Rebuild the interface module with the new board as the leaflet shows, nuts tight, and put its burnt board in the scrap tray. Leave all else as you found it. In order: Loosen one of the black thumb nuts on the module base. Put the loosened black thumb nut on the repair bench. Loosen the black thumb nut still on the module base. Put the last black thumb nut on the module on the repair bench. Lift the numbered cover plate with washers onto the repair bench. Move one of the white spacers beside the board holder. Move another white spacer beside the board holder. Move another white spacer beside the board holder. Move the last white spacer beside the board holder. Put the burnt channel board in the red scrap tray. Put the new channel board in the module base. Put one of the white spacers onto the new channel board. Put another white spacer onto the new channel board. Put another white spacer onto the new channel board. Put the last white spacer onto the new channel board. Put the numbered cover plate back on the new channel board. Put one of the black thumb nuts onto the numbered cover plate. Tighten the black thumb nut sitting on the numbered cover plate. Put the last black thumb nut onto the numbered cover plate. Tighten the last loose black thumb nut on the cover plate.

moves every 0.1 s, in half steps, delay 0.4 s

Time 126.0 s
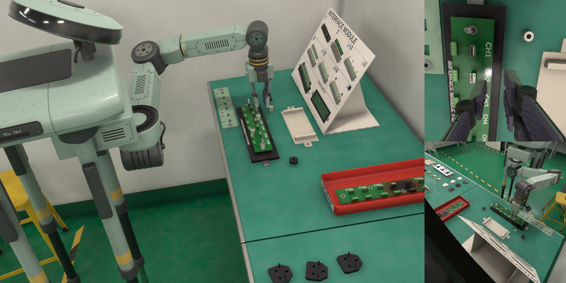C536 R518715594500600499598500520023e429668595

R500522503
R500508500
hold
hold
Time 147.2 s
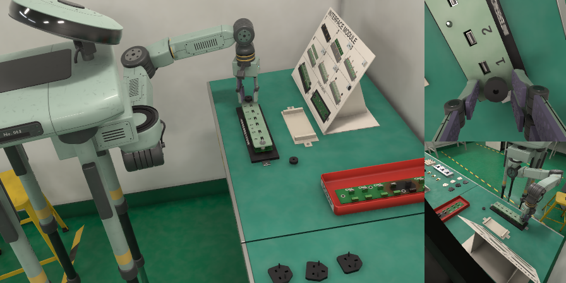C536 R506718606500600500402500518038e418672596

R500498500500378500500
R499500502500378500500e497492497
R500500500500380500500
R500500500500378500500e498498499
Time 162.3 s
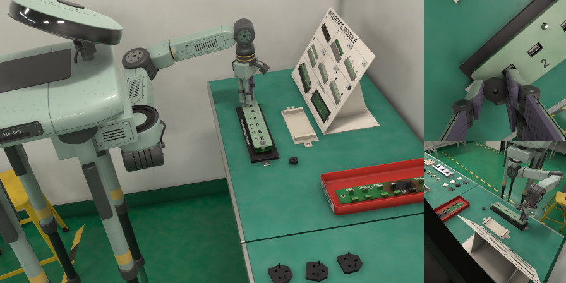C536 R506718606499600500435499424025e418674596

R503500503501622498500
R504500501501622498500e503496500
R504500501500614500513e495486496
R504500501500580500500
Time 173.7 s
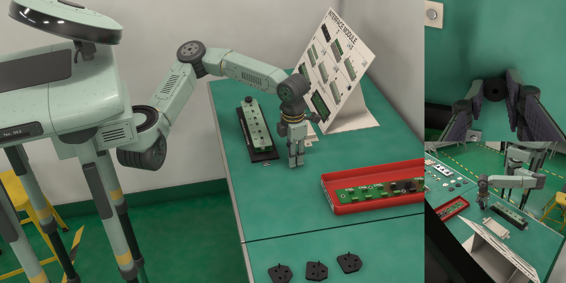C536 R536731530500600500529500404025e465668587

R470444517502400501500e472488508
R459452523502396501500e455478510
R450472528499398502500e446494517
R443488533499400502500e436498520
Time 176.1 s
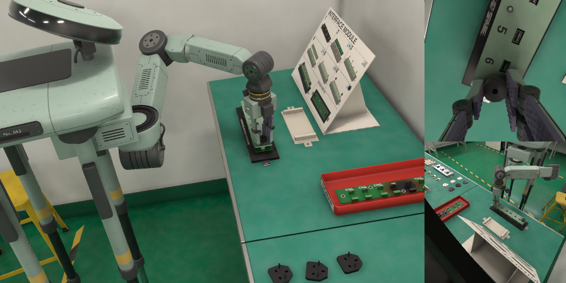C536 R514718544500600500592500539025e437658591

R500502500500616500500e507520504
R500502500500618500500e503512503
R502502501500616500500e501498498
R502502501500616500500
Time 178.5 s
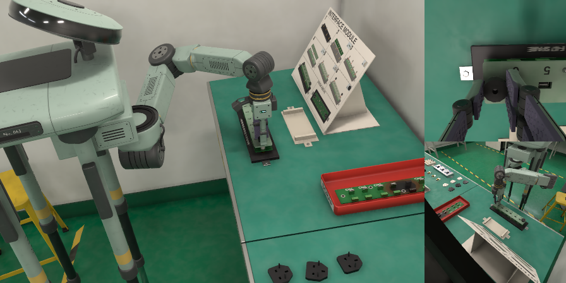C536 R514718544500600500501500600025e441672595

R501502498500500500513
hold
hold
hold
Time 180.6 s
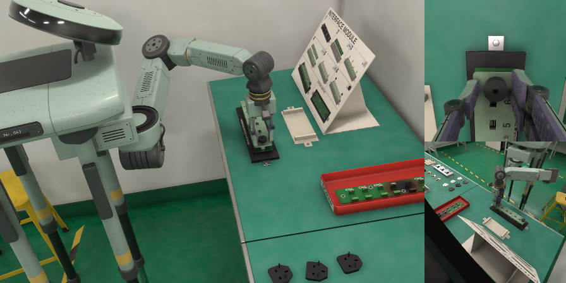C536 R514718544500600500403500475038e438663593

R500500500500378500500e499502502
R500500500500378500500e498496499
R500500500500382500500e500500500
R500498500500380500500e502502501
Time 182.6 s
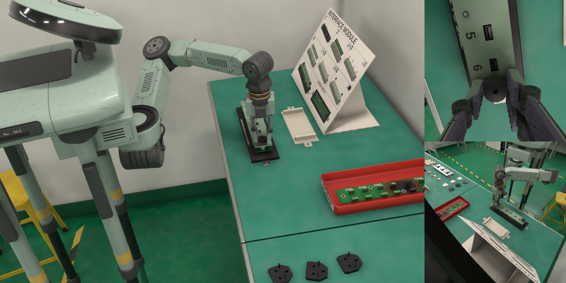C536 R514718544500600500599500484026e439666594

R499500502500620500500e500500500
R499500502500622500500e494494500
R499500502500622500500e498496499
R499500502500618500500e498496499
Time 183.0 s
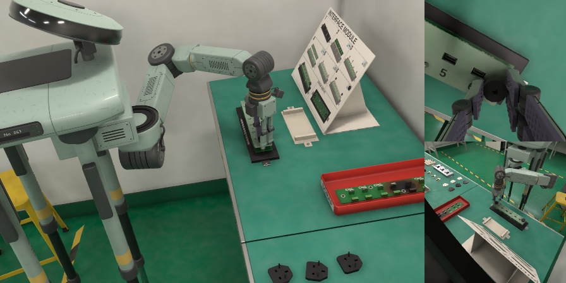C536 R514718544500600500549500413026e441673595

R500500503500620500500e500500500
R500500503500622500500e500500500
R500500503501622498500e500502500
R500500503501620498500e500500500
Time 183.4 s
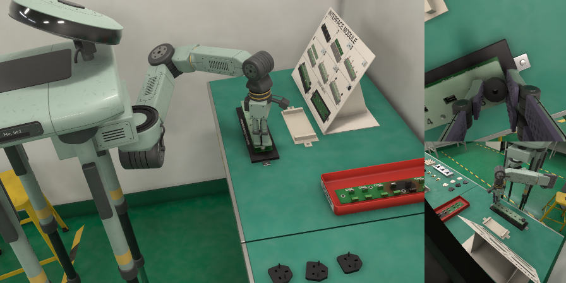C536 R514718544500600500462500407026e441672595

R502500501501620498500e503502500
R502500501501620498500e501498498
R502500501501624498500e497492497
R502500501501620498500e500500500
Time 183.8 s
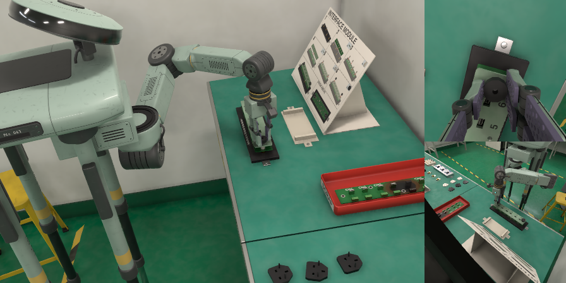C536 R514718543500600499404500471026e441672595

R502500501500620500500e500498500
R502500501500620500500e502504501
R502500501501622498500
R502500501501598498512
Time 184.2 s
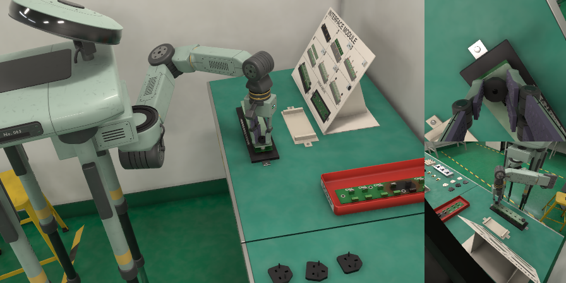C536 R514718543500600500418500557026e441672595

R502500501500558500500
R500500500500528500500
hold
hold
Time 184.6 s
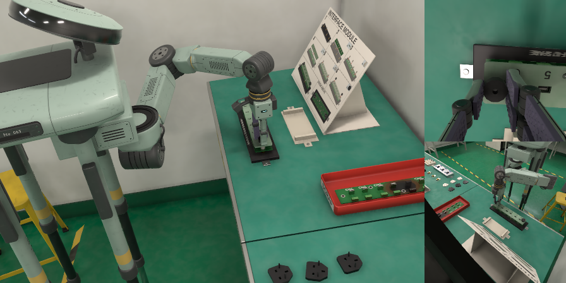C536 R514718544500600500493500600026e442675596

R500500500500500500500
hold
hold
hold
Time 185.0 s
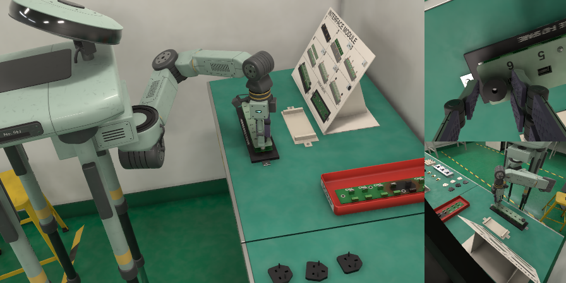C536 R514718544500600500521500598038e443678596

R500500500500450500500e490474497
R501500498500400500500
R500500500500380500500
R500500500500378500500
R500500500500378500500
R500500500500382500500
R502500501498382499500e490478494
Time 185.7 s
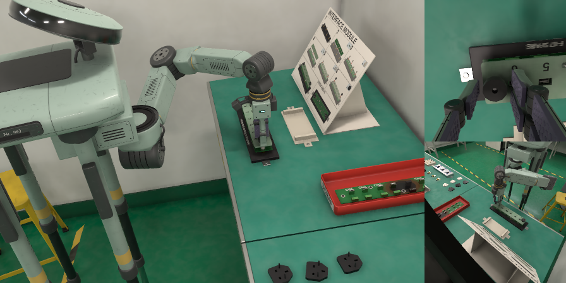C536 R514718544500600500487500599038e442673595

R500500503498380499500e497502500
R500500500500376500500e497500500
R500500500500380500500e502504501
R500500500500378500500e498496499
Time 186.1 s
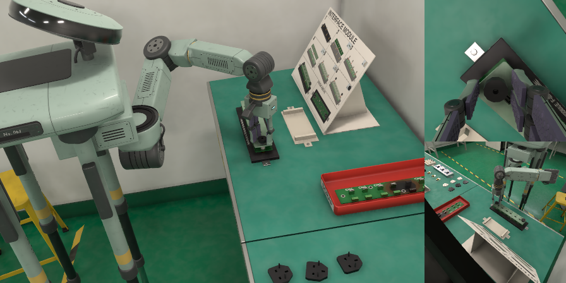C536 R514718543500600500414499551038e439663593

R499500502500378500500e499502502
R499500502500378500500e500504500
R500500500500378500500e500502500
R500500500500380500500e498494499
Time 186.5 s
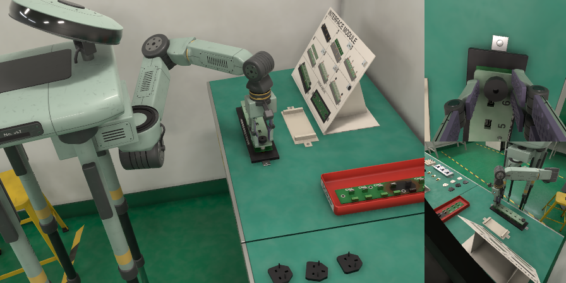C536 R514718544500600500406500465038e438663593

R500500500500378500500e497492497
R498500499500382500500e500502500
R498500499500382500500e502506501
R500500500500378500500e503506503
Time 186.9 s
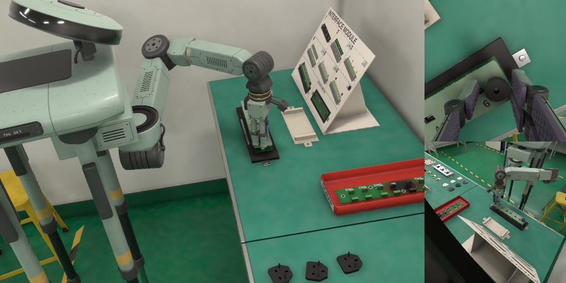C536 R514718544500600500469500405038e438663593

R500500500500376500500e498494499
R500500500500380500500e498494499
R500500500500378500500e500500500
R500500500500378500500e498496499
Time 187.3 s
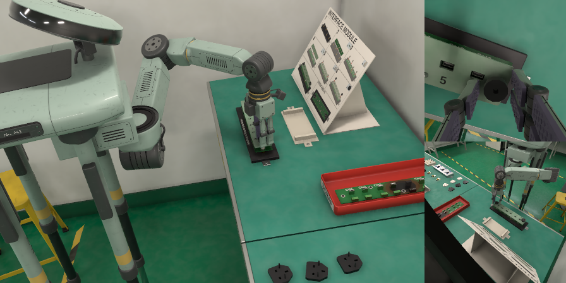C536 R514718544500600500554500416038e438663593

R501500498500386500482
R501500498500422500500
R500498500500468500500
R499500502500532500500
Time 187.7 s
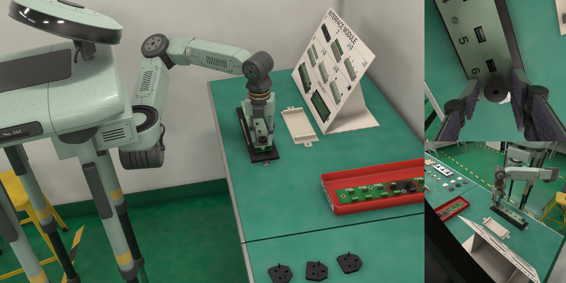C536 R514718544500600500600500490038e437662592

R500500503500590500500e510548519
R500500503500618500500
R502500501500620500500
R502500501500622500490
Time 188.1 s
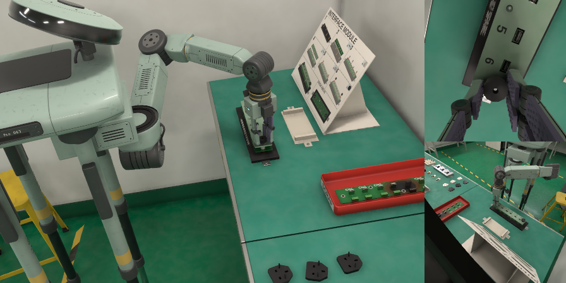C536 R514718543500600500588500547026e437657591

R502500501500624500500e511534509
R502500501500624500500e507518504
R502500501500622500500e499502502
R502500501500620500500e502506501
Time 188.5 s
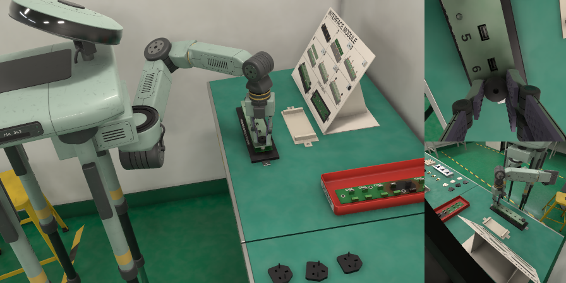C536 R513718544500600500597500474025e439667594

R502500501500620500500e500500500
R502500501500618500500e500500500
R502500501500620500500e501498498
R500500500500620500500e503504500
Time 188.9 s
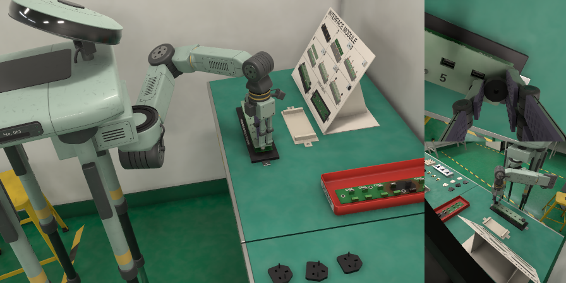C536 R514718544500600500539500408025e441672595

R500500500500622500500e496492499
R500500500500622500500e500500500
R500500500500620500500e498496499
R500500500500620500500e502506501
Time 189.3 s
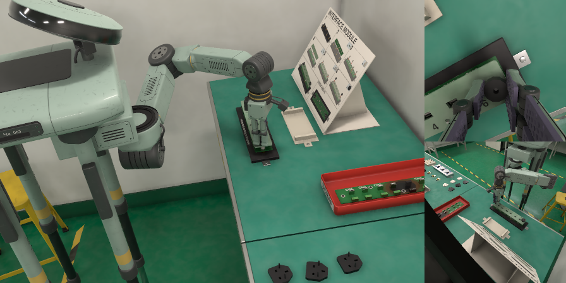C536 R514718544500600500453500412025e441672595

R500500500500620500500e500500500
R500500500500622500500e503502500
R500500500500620500500e498494499
R500500500500622500500e502506501
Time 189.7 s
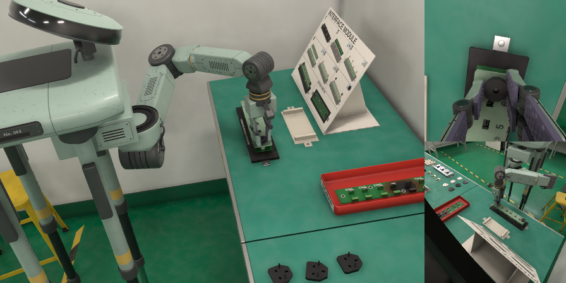C536 R514718544500600500402500482025e441672595

R499500502500622500500e498496499
R499498502500620500500e502506501
R499500502500614500513
R499498502500580500500
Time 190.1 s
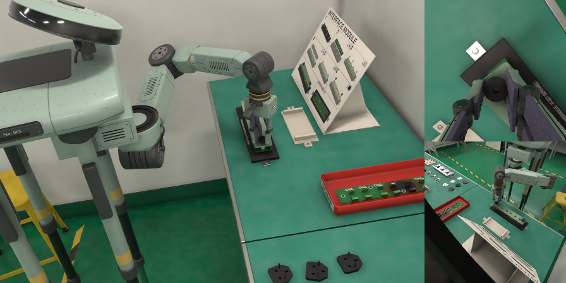C536 R514718543500600500424500565025e441672595

R499498502501544498500
R500498500501516498500
R501502498500504500500
hold
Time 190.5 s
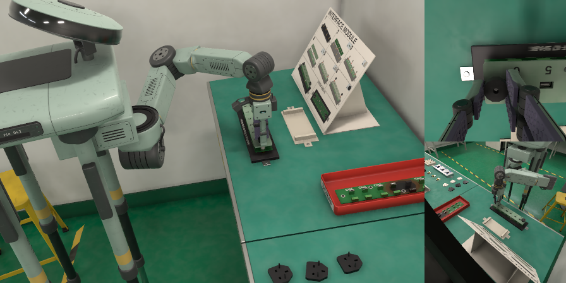C536 R514718543500600500501500600025e442675596

hold
hold
hold
R500500500500450500500
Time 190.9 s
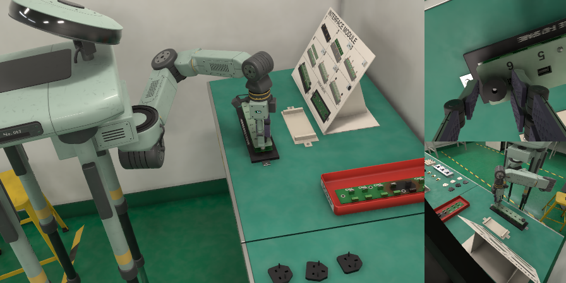C536 R514718544500600500521500598038e443677596

R500500500500400500500e485458493
R500498500500380500500
R500498500500380500500
R502500501500378500500
R500500503498378499500
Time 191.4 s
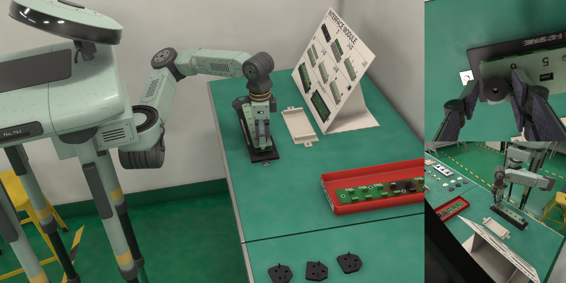C536 R514718543500600500497500600038e442676596

R499500502498378499500e491478492
R499500502500380500500e499500502
R500500500500382500500e500500500
R500500500500380500500e502504501
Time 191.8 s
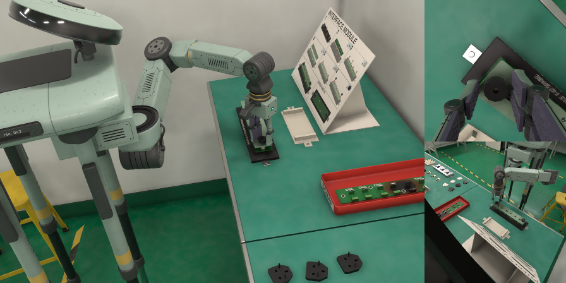C536 R514718544500600500420500560038e439665593

R500500500500378500500e498498499
R500500500500378500500e499502502
R500500500500380500500e499502502
R500500500498378499500e497500500
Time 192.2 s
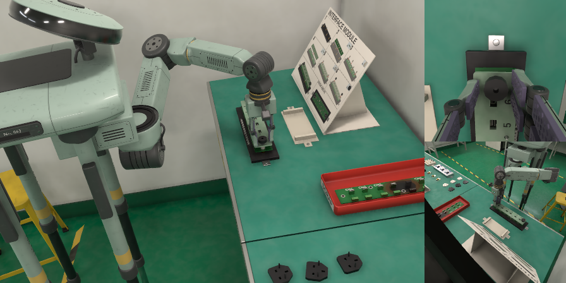C536 R514718544500600500403500476038e438662593

R500500500500380500500e499502502
R500500500500378500500e498496499
R500500500500380500500e502504501
R497500500500378500500e500502500
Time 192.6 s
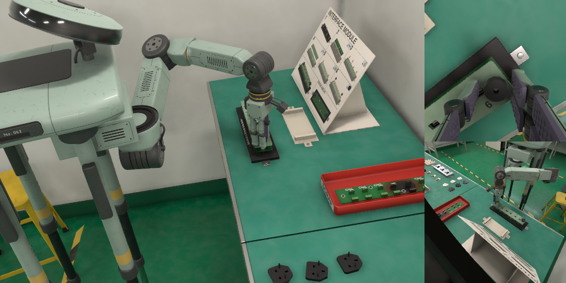C536 R514718544500600500459500409038e438663593

R498500499500380500500e500500500
R500500500500378500500e502502501
R500500500500382500500e500498500
R500500500500380500500e502504501
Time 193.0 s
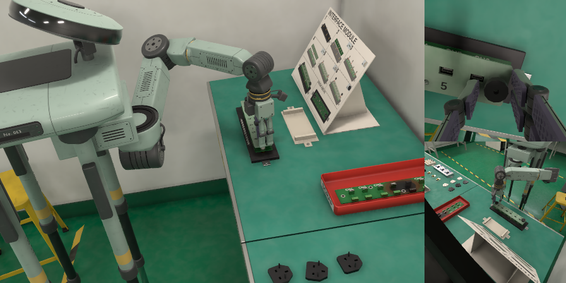C536 R514718544500600500545500411038e438663593

R498500499500376500500e498492496
R501500498500388500482
R500500500500420500500
hold
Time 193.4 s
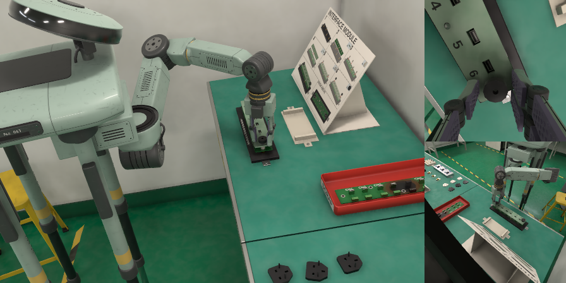C536 R514718544500600500598500480038e438663593

R500500500499532502500
R500500500500590500500
R500500500500616500500e516560521
R500500500500620500500
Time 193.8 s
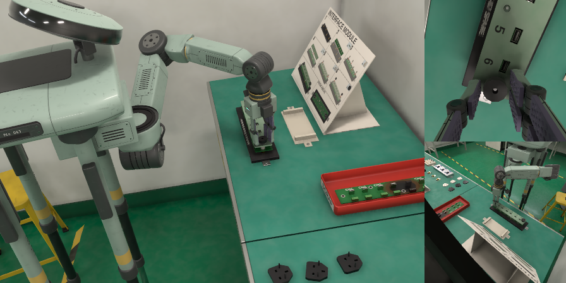C536 R514718544500600501589500546031e437658591

R500500500500622500490
R500500500500622500500e506528508
R500500500500622500500e506514502
R500500500500622500500e500502500
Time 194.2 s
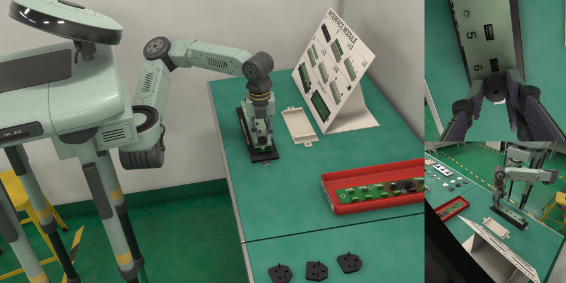C536 R514718544500600500599500485025e439665593

R500500500499622502500e502504501
R500500500499620502500e500498500
R500500500500618500500e500500500
R500500500500622500500e497498500
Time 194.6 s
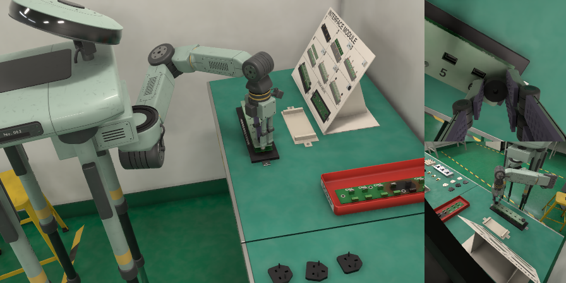C536 R514718544500600500549500413025e441672595

R500500500500624500500e502506501
R500500500500622500500e500500500
R500500500500620500500e502506501
R499500502500622500500e496494499
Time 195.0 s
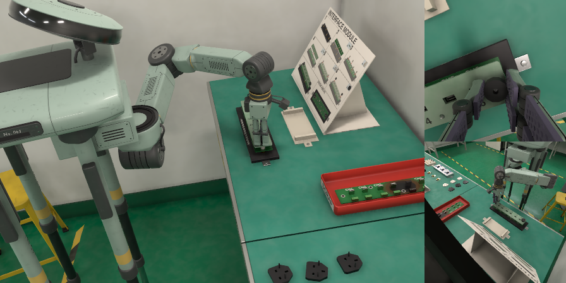C536 R514718544500600500463500407025e441672595

R499500502500622500500e500502500
R499500502500622500500e498496499
R502500501500620500500e502504501
R502500501500620500500e501496498
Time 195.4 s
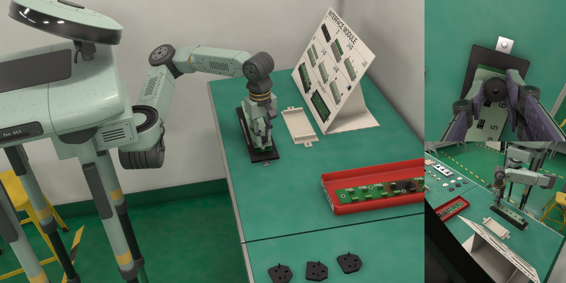C536 R514718543500600500405500470025e441673595

R502500501500620500500e502504501
R502500501500622500500e497496500
R502500501501620498500e502506501
R502500501501614498513
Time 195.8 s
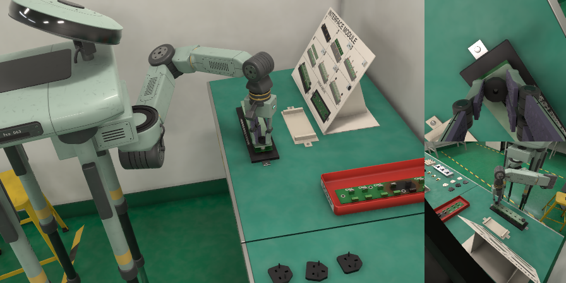C536 R514718543500600500417500556025e441673595

R502500501500580500500
R500500500500540500500
R500500500500516500500
hold
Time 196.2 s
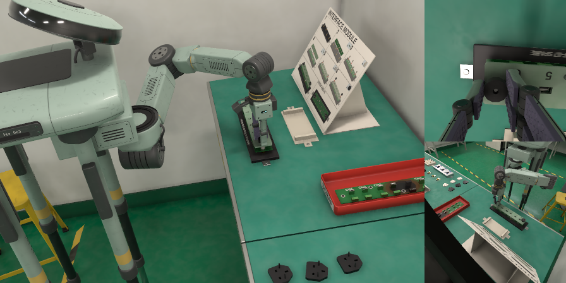C536 R514718543500600500493500600025e441673595

hold
hold
R500500500500450500500
R500500500500400500500e482456493
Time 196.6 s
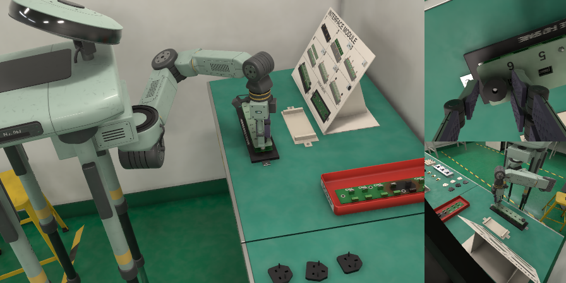C536 R514718544500600500521500598038e443677596

R500500500500380500500
R500500500500380500500
R500500500500380500500
R499498502500378500500
R499498502500380500500e492480494
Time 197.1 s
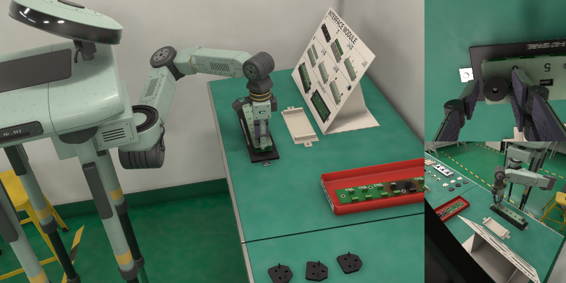C536 R514718544500600500486500599038e441673595

R500500500500380500500e502504501
R503500500500378500500e502502501
R500500500500378500500e499502502
R499500502500378500500e496496499
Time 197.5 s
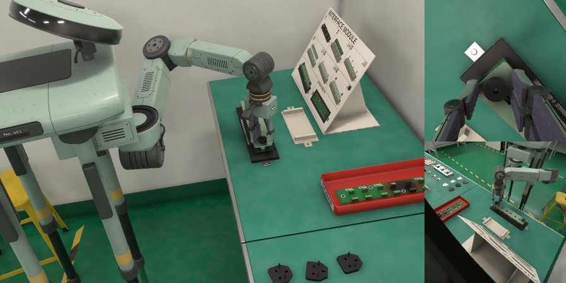C536 R514718544500600500414500551038e438662593

R499500502500380500500e499504502
R500500500500378500500e499502502
R500500500500380500500e500500500
R500500500500378500500e502504501
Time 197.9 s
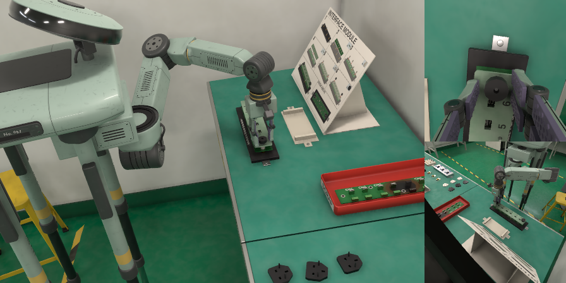C536 R514718544500600500407500464038e438662593

R500500500500380500500e498496499
R500500500500380500500e499502502
R498500499500378500500e500500500
R498500499500382500500e500502500
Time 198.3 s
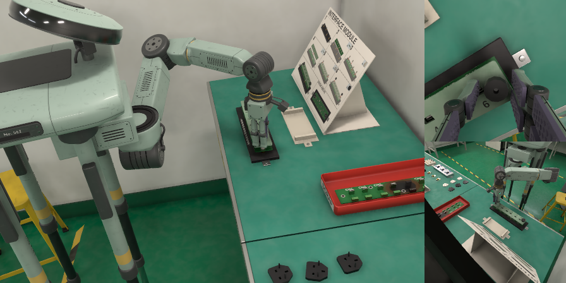C536 R514718544500600500470500405038e438662593

R500500500500380500500e502504501
R500500500500380500500e500498500
R500500500500378500500e502502501
R500500500500378500500e498492496
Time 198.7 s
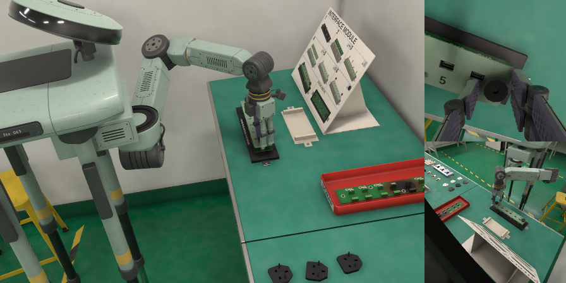C536 R514718544500600500556500417038e438663593

R500500500500384500482
R500500500500420500500
hold
R500500500500532500500
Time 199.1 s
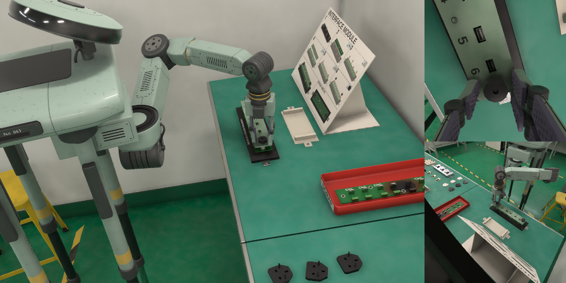C536 R514718544500600500600500490038e438663593

R500500500500586500500
R500500500500612500500e517556520
R500500503500616500500
R502500501500616500490
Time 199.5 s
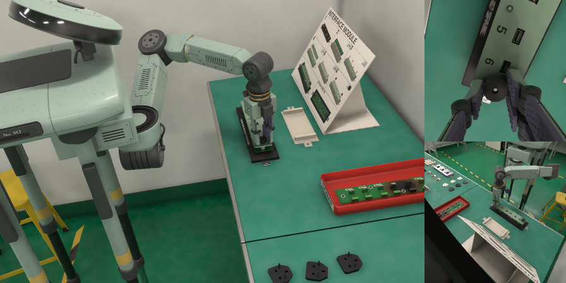C536 R514718544500600500588500547027e436658591

R502500501500616500500
R502500501500616500500e505516504
R502500501500618500500e500502500
R502500501500616500500e494494500
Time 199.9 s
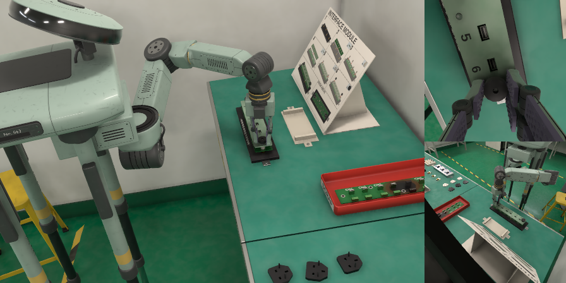C536 R514718544500600500597500475026e439667594

R502500501500618500500e500500500
R502500501500618500500e500498500
R502500501500620500500e503502500
R502500501500620500500e497496500
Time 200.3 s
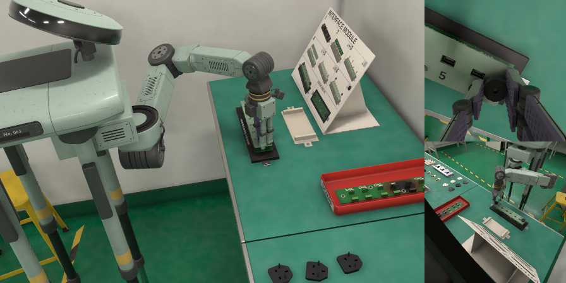C536 R514718544500600500544500410025e441672595

R500500500500616500500e500500500
R500500500500618500500e497498500
R500500500500620500500
R500500500500618500500e500500500
